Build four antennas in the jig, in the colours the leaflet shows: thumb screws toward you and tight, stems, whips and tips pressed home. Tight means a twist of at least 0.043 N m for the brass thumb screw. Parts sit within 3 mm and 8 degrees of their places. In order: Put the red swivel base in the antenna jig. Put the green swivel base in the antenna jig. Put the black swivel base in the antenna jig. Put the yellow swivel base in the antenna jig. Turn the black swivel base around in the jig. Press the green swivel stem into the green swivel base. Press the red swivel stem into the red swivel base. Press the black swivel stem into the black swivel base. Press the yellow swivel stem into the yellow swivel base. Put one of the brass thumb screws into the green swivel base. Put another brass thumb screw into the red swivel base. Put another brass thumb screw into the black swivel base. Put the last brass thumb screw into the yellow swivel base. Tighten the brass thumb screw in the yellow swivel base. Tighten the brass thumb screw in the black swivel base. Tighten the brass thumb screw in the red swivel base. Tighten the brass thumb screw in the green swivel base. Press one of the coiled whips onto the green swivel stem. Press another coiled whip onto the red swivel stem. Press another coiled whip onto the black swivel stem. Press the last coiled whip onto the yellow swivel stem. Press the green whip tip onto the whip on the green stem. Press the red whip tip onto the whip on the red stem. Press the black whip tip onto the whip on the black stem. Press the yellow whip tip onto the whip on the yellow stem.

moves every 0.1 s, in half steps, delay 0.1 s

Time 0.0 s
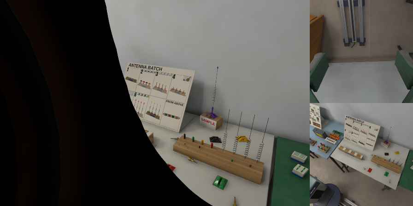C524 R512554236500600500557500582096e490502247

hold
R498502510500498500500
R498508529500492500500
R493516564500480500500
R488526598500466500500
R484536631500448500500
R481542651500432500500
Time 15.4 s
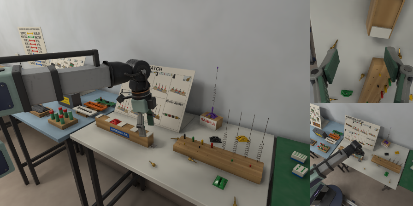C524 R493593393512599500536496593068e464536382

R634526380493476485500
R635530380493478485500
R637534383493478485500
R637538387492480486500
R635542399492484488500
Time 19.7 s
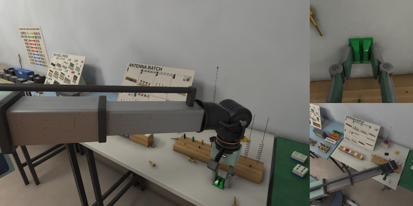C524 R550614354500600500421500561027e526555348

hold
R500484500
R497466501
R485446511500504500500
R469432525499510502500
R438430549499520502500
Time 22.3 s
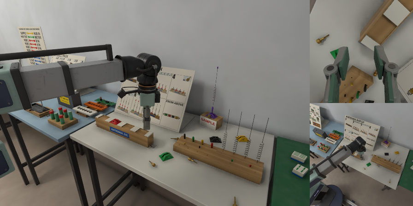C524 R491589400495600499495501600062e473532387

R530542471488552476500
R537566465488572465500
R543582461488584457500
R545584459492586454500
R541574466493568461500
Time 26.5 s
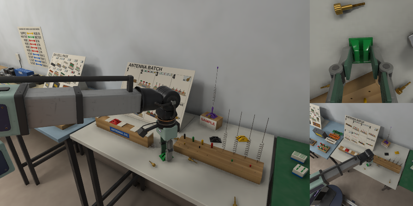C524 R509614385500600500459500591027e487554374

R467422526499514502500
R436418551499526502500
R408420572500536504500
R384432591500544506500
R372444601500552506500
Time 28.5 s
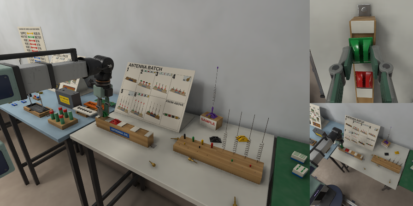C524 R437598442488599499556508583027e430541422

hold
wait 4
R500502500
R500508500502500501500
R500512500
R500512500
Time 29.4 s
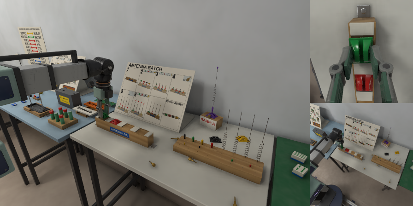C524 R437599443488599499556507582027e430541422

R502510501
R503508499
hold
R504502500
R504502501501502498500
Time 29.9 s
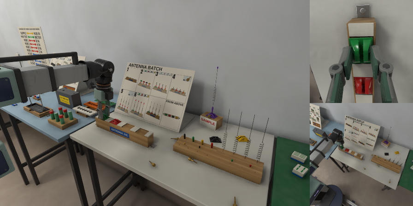C524 R437601442488599500556507582027e430543422

R502502501502502494500
R499504502502500490500
R497506501502500484500
R496506500501500481500
R496506500500500483500
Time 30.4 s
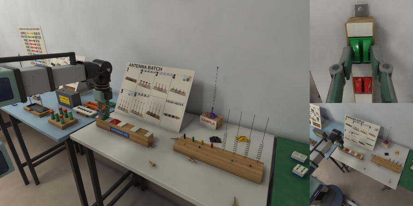C524 R437601443495600501557502582027e427543421

R496506499
R498504499
R498504499501500498500
hold
hold
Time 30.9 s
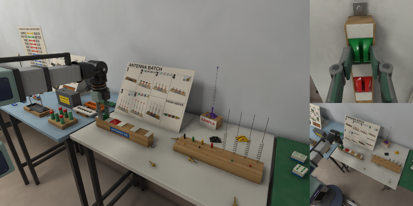C524 R437602443500600501557499582027e424543421

hold
R500500500500500500500
hold
hold
hold
R500500500500500500513
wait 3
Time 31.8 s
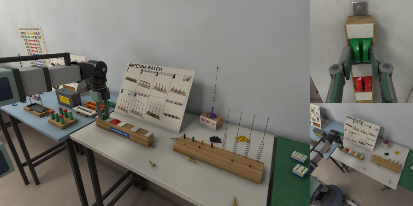C524 R437602443501600501557499582033e423543421

hold
hold
R500484500
R503468499501498503528
R523448491502494501500
R548440482502486501500
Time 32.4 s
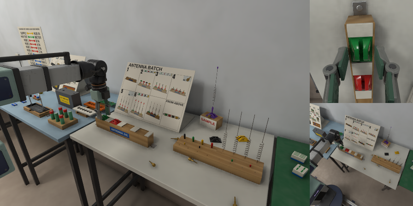C524 R437599442500600501556499583048e424540421

R589442470503474497500
R623454457504464495500
R650470448505454493500
R664482445505448491500
R670492442506442489500
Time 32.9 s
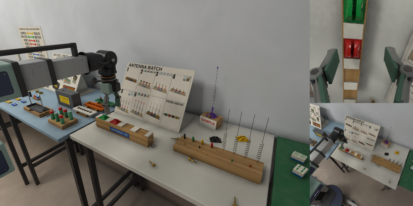C524 R456590436502600504539496592068e442533413

R670498441504438489500
R670504441505434487500
R670508441503432486500
R670512441504430484500
R670514441505430482500
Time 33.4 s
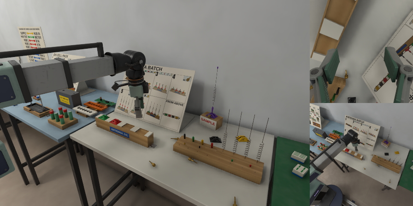C524 R489590425506599509497491600068e469534402

R670516441503430482500
R670518442503432482500
R670520442501434481500
R669524444501436481500
R669530444501440481500
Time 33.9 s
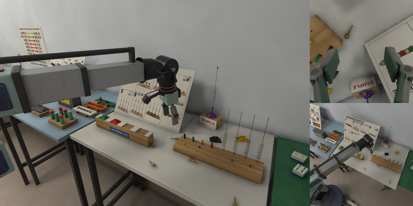C524 R522593414512598516452492588068e497537391

R667538448500444483500
R656550455499452485500
R641560462499460487500
R604562475498472489500
R566556489499482491500
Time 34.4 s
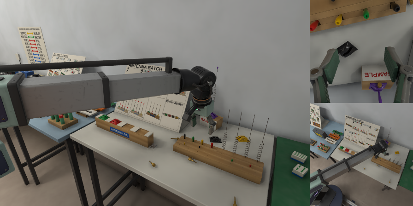C524 R552602405515597520425498566068e523546383

R532540495
hold
R504508500
hold
hold
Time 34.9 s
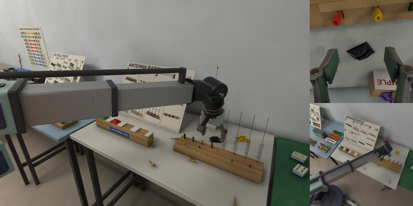C524 R558608404517596521422500562068e526551382

hold
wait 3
R504500506500510504472
R509502510498524510500
R515502516497550518500
R518502520495572524500
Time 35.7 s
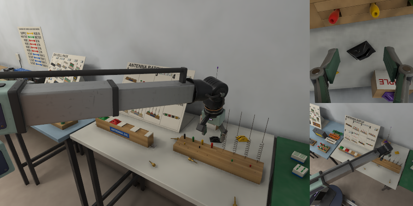C524 R559608405515597519428498570048e528551384

R521502523491592529500
R521502523489604530500
R521506523487608527500
R517510522484604524500
R513518516487584518500
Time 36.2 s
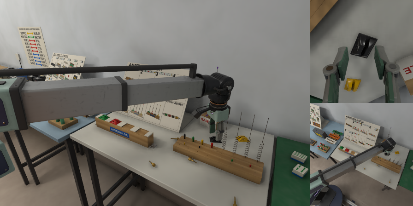C524 R563609409505600506486495599040e538550395

R509524510489562513500
R505528504493536506500
R502528501
R500522500
R500514500500502500481
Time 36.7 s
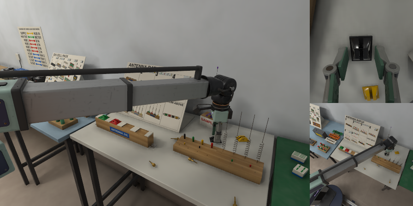C524 R564614411500600500514500599040e542554400

hold
hold
hold
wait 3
R500500500500500500490
hold
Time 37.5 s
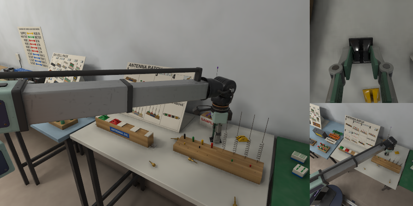C524 R564614411500600500514500599027e542555400

hold
hold
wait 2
R500484500
R497466501500498500500
R482440502500484500500
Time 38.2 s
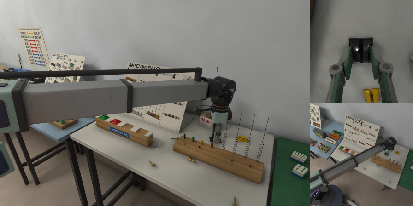C524 R564614411500600500514500599027e542555400

R460424504499466502500
R422418509501438503500
R386420512500414504500
R359434515502394505500
R348446517502382507500
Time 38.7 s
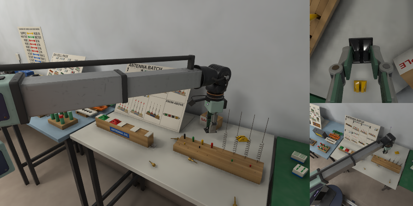C524 R555601412499600500488500599027e533543400

R346458516502374507500
R348466517503370508500
R353472515506368507500
R355476515506368507500
R355480515508366507500
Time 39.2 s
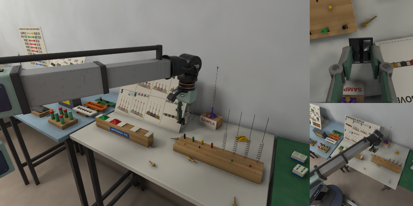C524 R526592415495600500419496559027e507535402

R352482517508366507500
R349486515510368508500
R346490516510370508500
R339498518510374508500
R339510518510380508500
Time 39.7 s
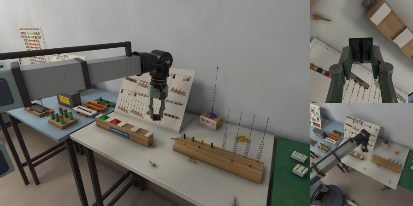C524 R494589418491600499406491467027e477532404

R355528515511398506500
R382544511509420505500
R424552508507448505500
R458550503503470503500
R484534503
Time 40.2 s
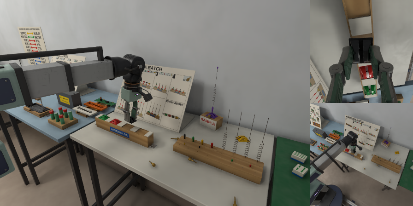C524 R470595421488599498441492420027e458539405

R496520500502494501500
hold
R500502500
hold
hold
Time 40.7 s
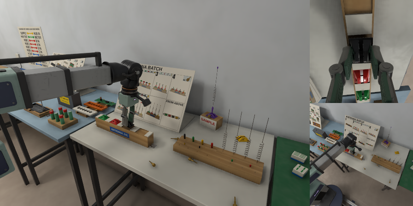C524 R469599421488599499444492417027e458541404

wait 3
R500502500498500499500
R498508499
R497510501498498499500
R499512502
R500510500
R503508499
hold
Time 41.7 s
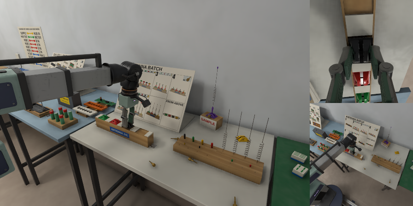C524 R469600421488599498445492417027e457542405

R504502500
R504502501499500497500
R502502501500500494500
R500504500501500487500
R496506499503500482500
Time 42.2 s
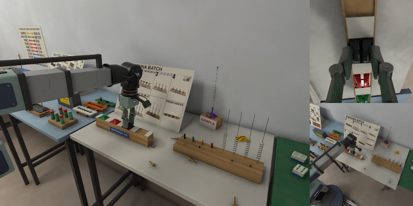C524 R469601421490599498445492417027e457543405

R496506499502500479500
R496506499502500484500
R497504501
hold
R499502502501500498500
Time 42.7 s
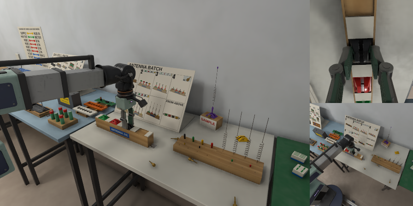C524 R469602421500600499444499417027e451543404

hold
hold
hold
R500502500500500500513
hold
hold
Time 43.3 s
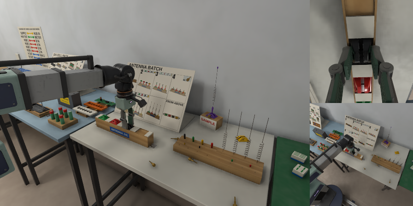C524 R469602421501600499444500417033e451543404

hold
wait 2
R500482500
R504464500500502500527
R526440495500508500500
R554428488500516500500
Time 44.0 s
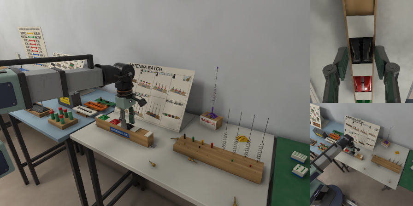C524 R469600421501600499444500417040e451542404

R595426481500526500500
R630434473500536500500
R656446467500546500500
R667458465500552500500
R674466464500558500500
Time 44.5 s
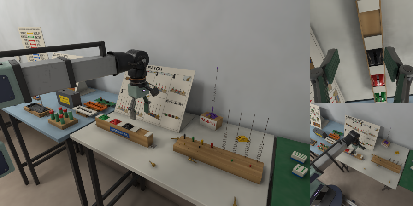C524 R490586417500600499428500431067e473530401

R677474462500562500500
R677478462501566498500
R677482462501568498500
R676486464501570498500
R678490465500570500500
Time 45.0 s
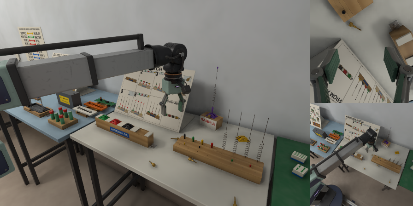C524 R520582410500600500408500462067e499526398

R680496466500568500500
R681502468500568500500
R679512474501566498500
R678524478499564497500
R674540487499560497500
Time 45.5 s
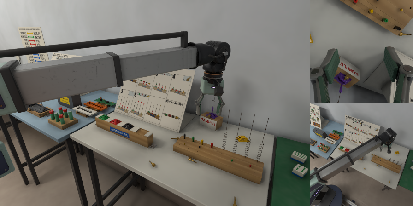C524 R558582404499600500401499512067e539526393

R667560495500554500500
R646582509500548500500
R620596518500540500500
R581590524501528498500
R550576521501518498500
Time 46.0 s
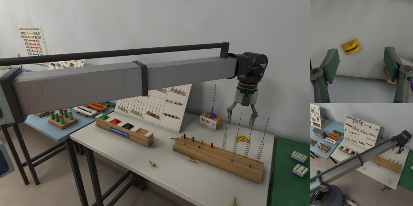C524 R587595404499600500410499544067e566539395

R525546514501510498500
R510524508
hold
hold
hold
